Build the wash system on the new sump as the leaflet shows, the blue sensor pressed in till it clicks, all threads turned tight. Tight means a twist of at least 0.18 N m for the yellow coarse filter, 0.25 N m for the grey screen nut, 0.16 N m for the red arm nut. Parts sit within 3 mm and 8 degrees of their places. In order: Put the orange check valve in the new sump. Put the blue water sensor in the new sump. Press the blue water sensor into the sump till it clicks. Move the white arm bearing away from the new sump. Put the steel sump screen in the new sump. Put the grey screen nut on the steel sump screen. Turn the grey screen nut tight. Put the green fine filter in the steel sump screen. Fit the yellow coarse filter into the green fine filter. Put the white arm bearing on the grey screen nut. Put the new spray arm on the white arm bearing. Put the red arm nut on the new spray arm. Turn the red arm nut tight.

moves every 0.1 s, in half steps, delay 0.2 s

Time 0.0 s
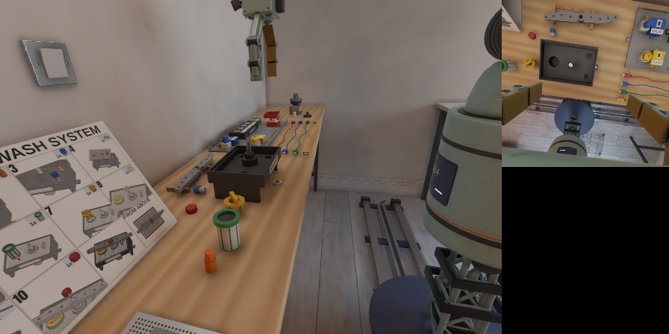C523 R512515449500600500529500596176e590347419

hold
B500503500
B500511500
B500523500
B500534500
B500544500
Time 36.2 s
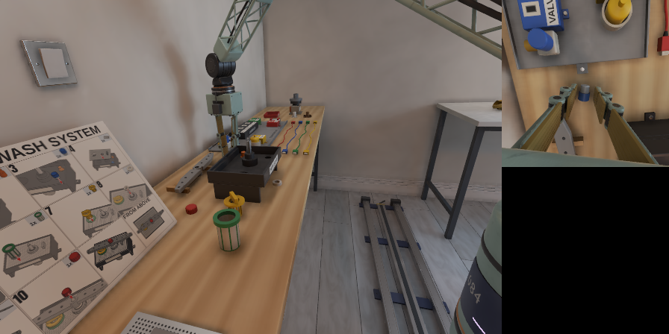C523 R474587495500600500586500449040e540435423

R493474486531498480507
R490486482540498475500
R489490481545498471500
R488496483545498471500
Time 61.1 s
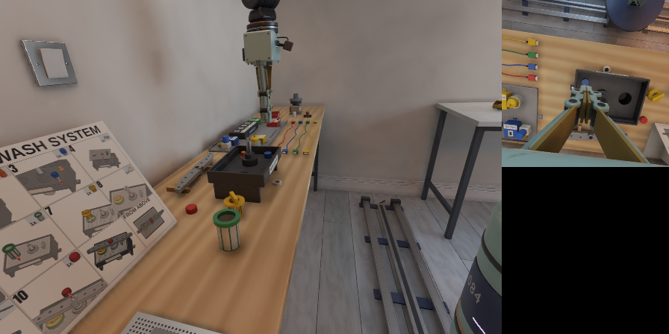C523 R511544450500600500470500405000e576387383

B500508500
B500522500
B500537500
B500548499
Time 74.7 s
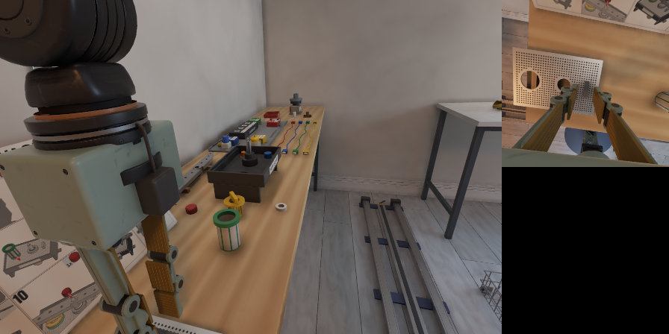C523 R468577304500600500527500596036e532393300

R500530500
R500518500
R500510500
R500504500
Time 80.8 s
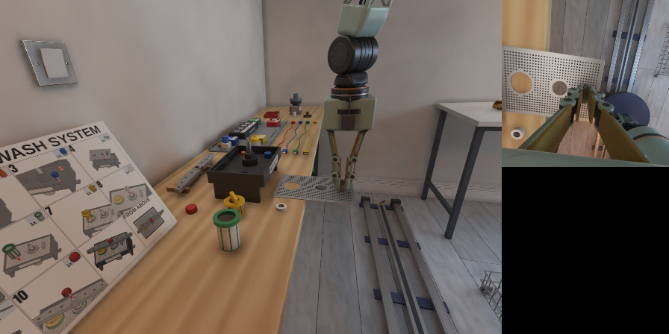C523 R563588412500600500596500470011e581393374

R454502514
R455502516
R455502516
R454502514
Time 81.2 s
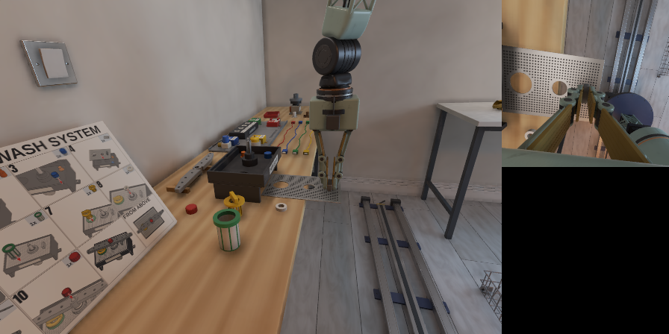C523 R554588415501600500595499470011e576395374

R454502514
R455504516
R455504516
R452502515501500502500
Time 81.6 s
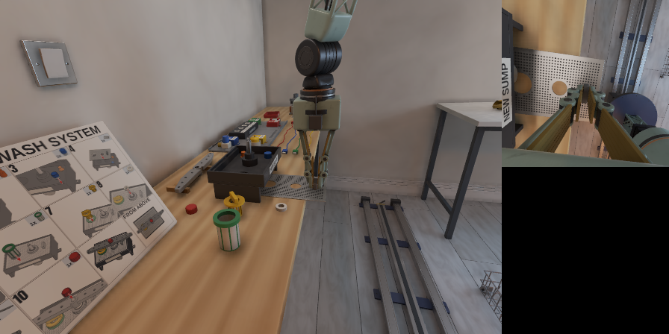C523 R544588418501600500595499470011e570397375

R453502517
R455502516
R458502513
R462502513
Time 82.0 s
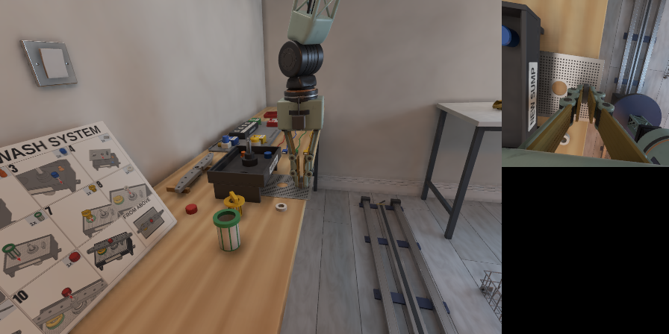C523 R534588421502600500595498470012e565399375

R470502511
R475502509
R483502506
R491502503
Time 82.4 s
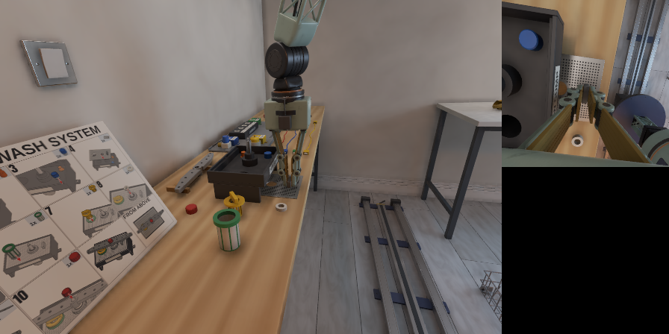C523 R527588423502600500595498470011e560401376

hold
hold
hold
R508500497
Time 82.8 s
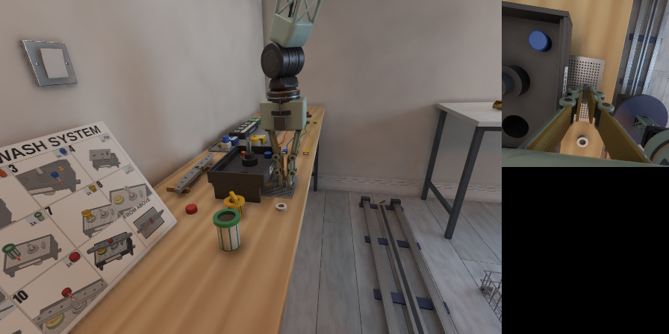C523 R523588424501600500595499470011e559402376

R519500493
R540500488
R557500482
R572500475
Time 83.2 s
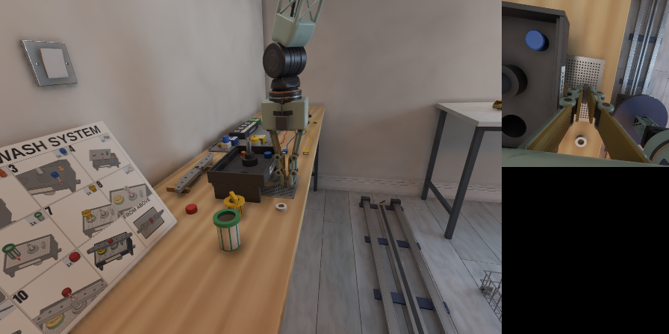C523 R525588423501600500595499470011e560401376

R579500472
R581500471
R582500473
R580498474
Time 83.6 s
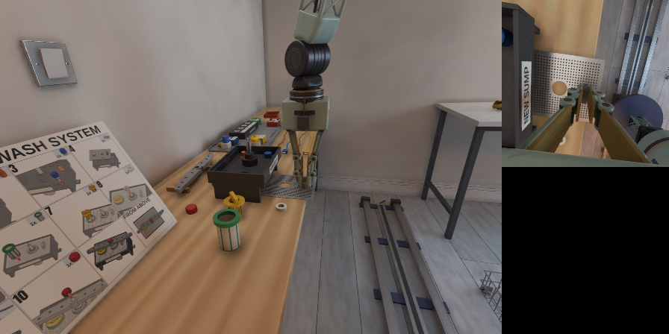C523 R540588419500600500596500470011e568397375

R576494475
R565482479
R553466481
R532442489499494496500
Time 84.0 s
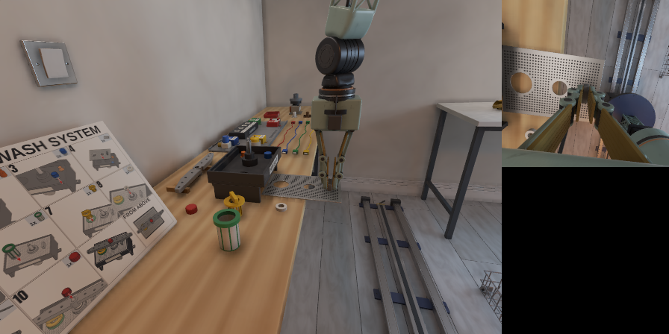C523 R557588414499600500595501470011e579393374

R514424497499488496500
R495410504499476496500
R481406513499466498500
R464406523500456500500
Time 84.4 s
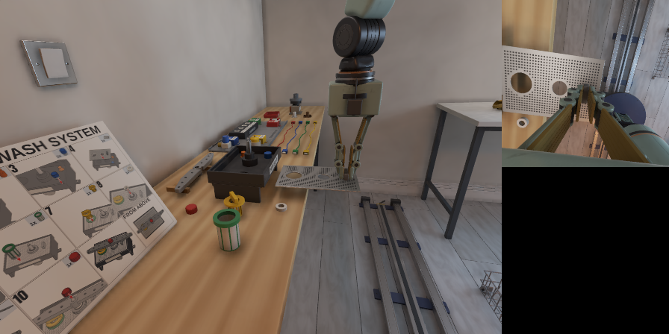C523 R565576411500600500597500475011e588386364

R451410534498448501500
R434424542498444501500
R422438551499446503500
R414458556501446502500
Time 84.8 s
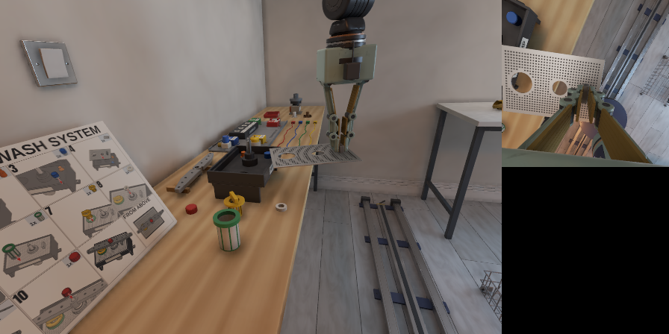C523 R559556415502600500600498506011e591379350

R409472560501446504500
R404486564501446504500
R404494564501446504500
R402498564501446504500
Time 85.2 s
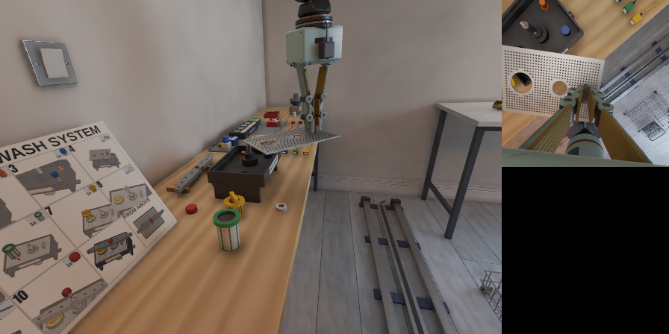C523 R544547425502600499591498541011e585381353

R402498564502446506500
R402498564502446506500
R407500560502448506500
R421504551504456505500
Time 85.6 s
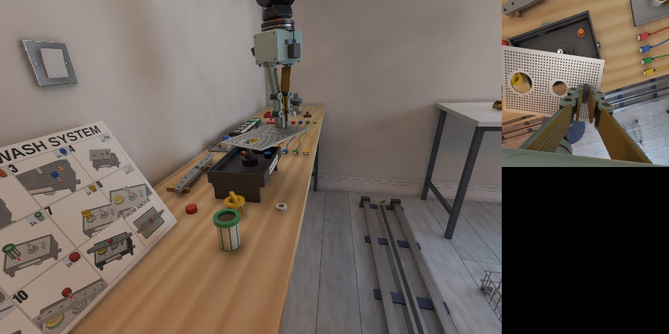C523 R523545438503600499567499574011e573390363

R436508542504466505500
R458508525504478505500
R477508514503488503500
R491504505
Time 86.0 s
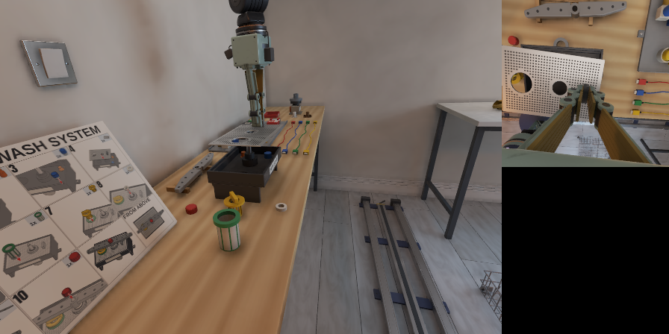C523 R503546450502600499535500594011e562398372

hold
hold
hold
R500504500498500501500
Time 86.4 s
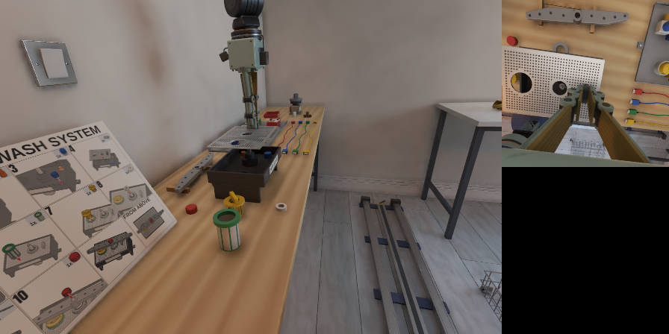C523 R500548452500600501530499596011e561399373

R500512500
R501526502496500501500
R501540502
R501550502
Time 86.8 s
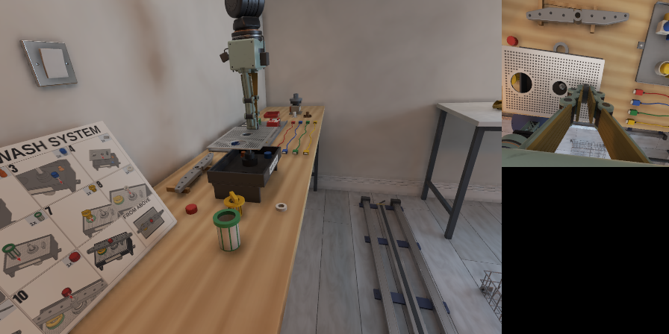C523 R500549452500600500530500596011e561400373

R500550500
R500544500
R500534500
R500522500
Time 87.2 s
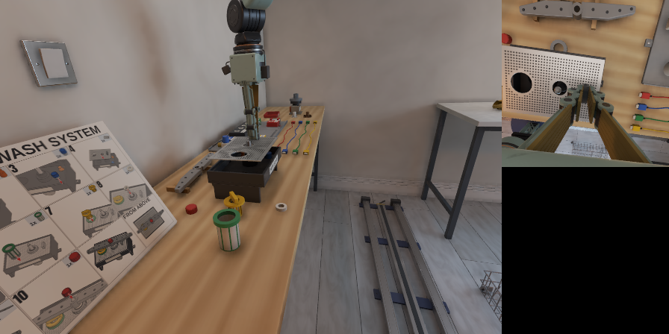C523 R500559452500600499530501595011e558404378

R500518500
R499516498
R499516498
R500510500
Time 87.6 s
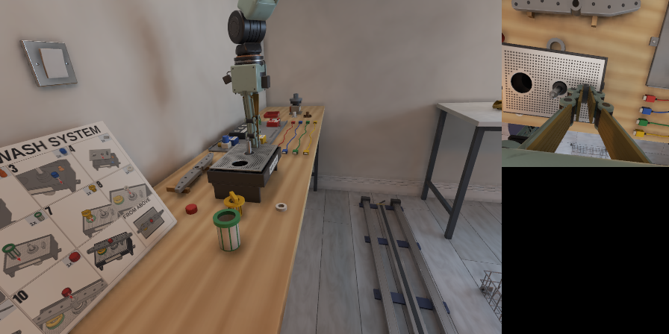C523 R500565453500600499530501596011e556406380

R502506499
R502502499
hold
hold
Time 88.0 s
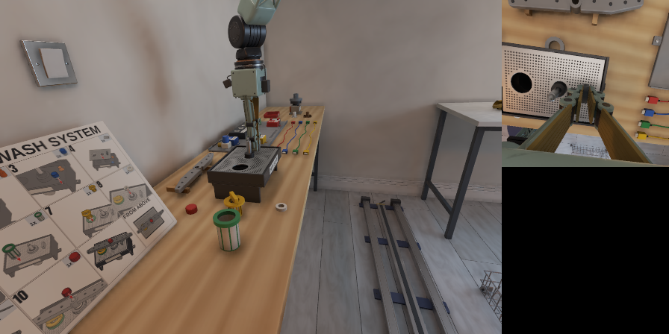C523 R500567452500600499530501596011e555407381

R500500500500500500517
hold
hold
hold
hold
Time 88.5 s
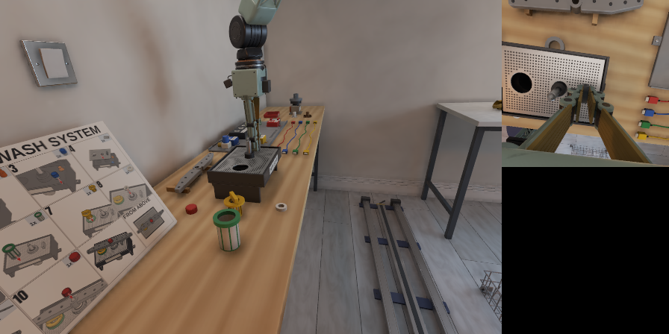C523 R500567452499600500530501596011e556407380

hold
hold
R500492500
R500480500
R500460500
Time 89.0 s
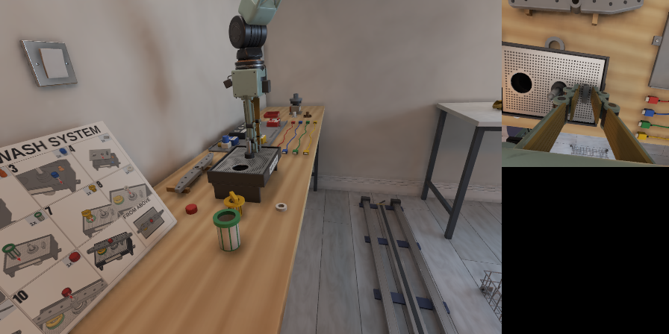C523 R500567452499600499530501596028e556407380

R498446501
R492436496499500498500
R480436490
R457454481498500494500
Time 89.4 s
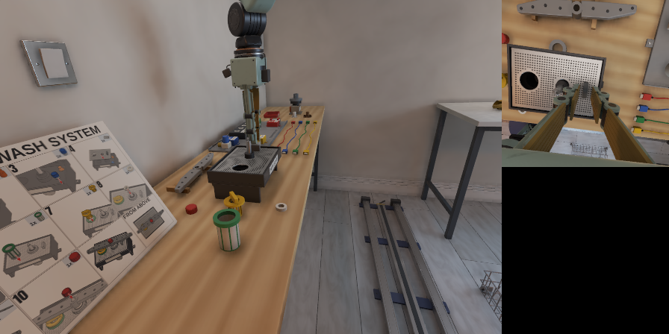C523 R500558452499600500530501596028e558404377

R439478473497500491540
R420506465496500489540
R411526459496500489540
R407542459496500489540
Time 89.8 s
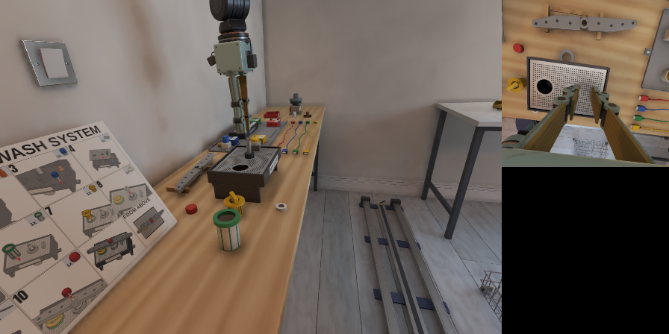C523 R490549447504600499530500595028e555402373

R414548460497498491532
R429554468498498494500
R445560477499500496500
R467566486
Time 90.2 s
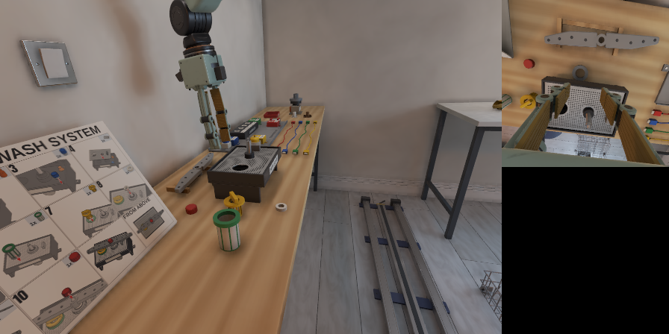C523 R473557439512599497529500596071e538413373

R485570493498500501500
R497564497
R498556501
R502538499
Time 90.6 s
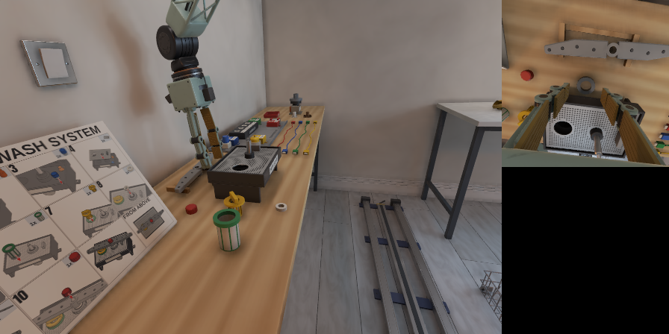C523 R465572436515599495529500596074e527422375

R500524500
R502510499
hold
hold
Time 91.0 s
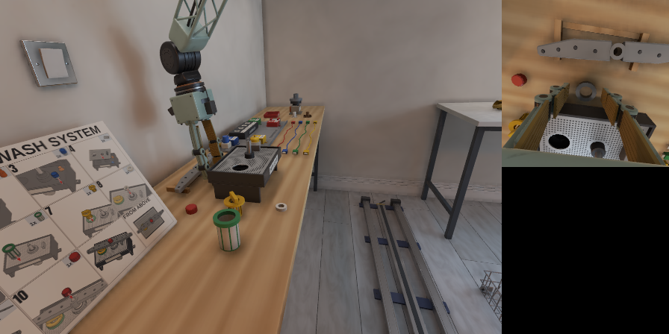C523 R465580436515599495529500596074e525426377

hold
R500508500
R503518501
R504532501
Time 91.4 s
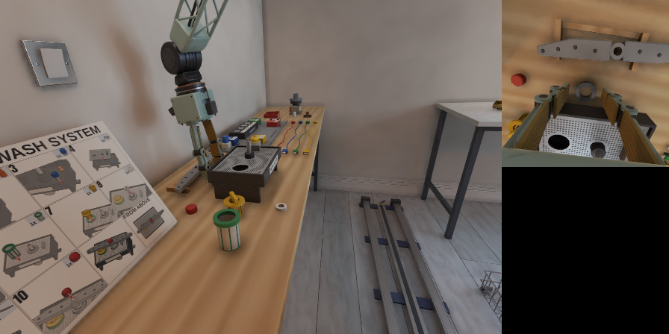C523 R465580436514599495529500596074e525426377

R506538500
R504532501
R503518501
R502506499
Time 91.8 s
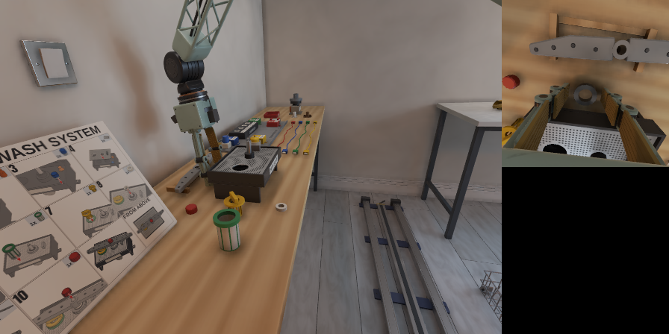C523 R466586436514599495529500596074e524429379

hold
hold
R500500500500500500474
hold
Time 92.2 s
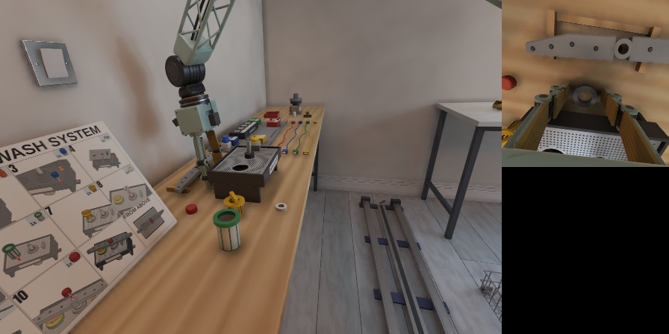C523 R467589436514599495529500596074e523430380

hold
hold
hold
hold
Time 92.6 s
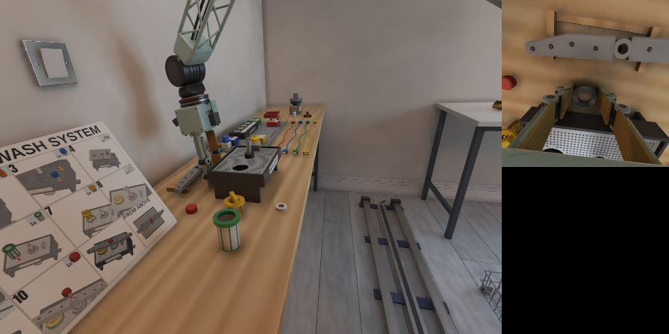C523 R467588436514599495529500596056e523430380

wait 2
R496498501
R492496503
R483490506
R477484508
R473474507
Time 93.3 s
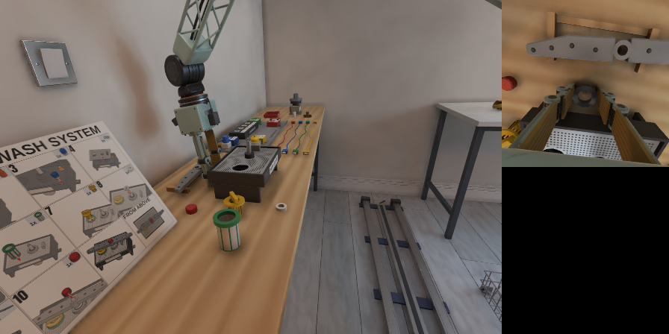C523 R466588436514599495529500596052e523430380

R474466509501496502500
R481452507501482502500
R491444503499470504500
R498438501498454507500
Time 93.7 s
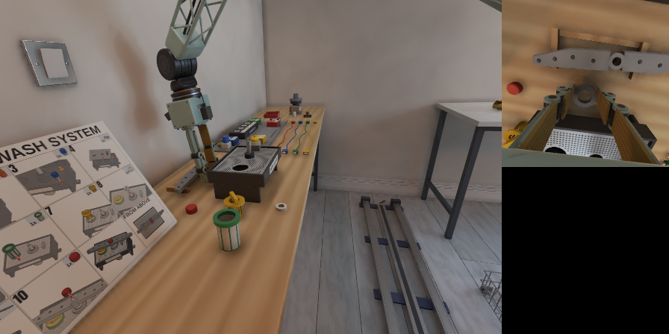C523 R461583438514599495528500596052e522431379

R503440501496442508500
R509442501496436506500
R515446499498432505500
R527452497499430504500
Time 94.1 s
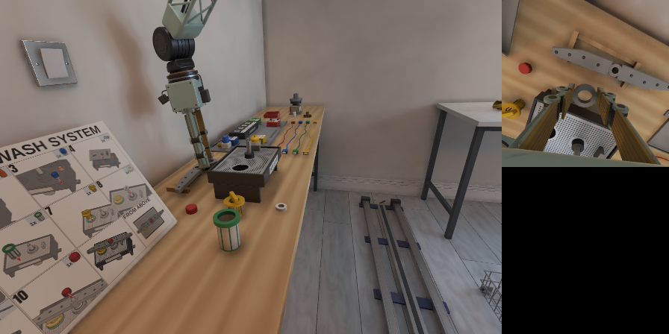C523 R459570438511599499495502600052e527423374

R537458496501430504500
R545462495501432504500
R549464495501432502500
R552464497501430502500
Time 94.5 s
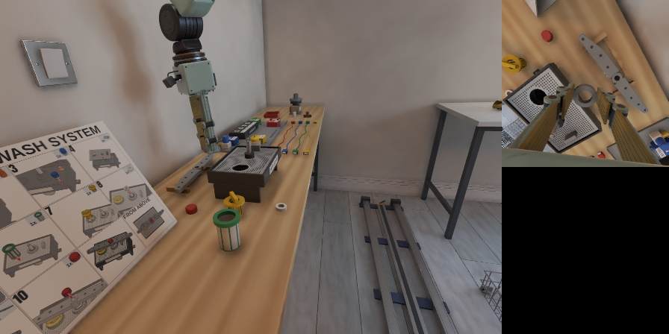C523 R464560438507600502451501587052e535412369

R550466497502430499500
R551468495504432499500
R551472495504432499500
R556478495506430498500
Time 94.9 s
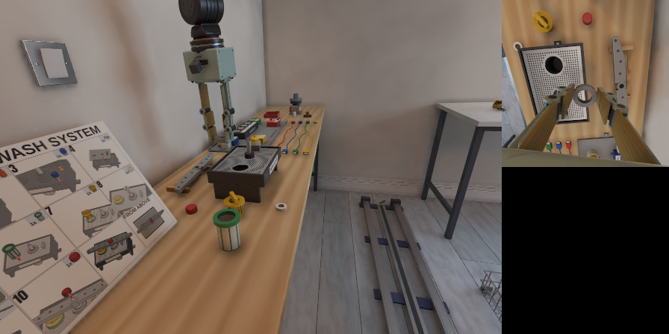C523 R476552437501600507410498544052e547402364

R556486495506430498500
R555498493505436496500
R551510495507442495500
R538528495505454496500
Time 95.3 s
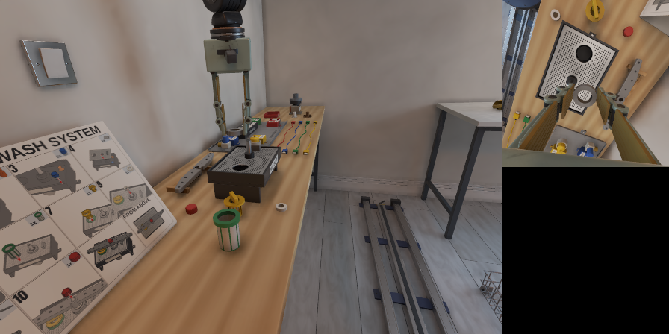C523 R487547436496599511400497492052e558393359

R527542497503468497500
R515554499501482497500
R506554500
R500540500
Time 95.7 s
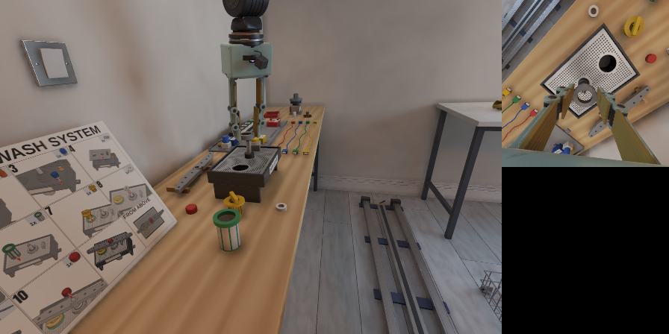C523 R496551435493599513408499460052e562391358

R500524500
R499510498
hold
hold
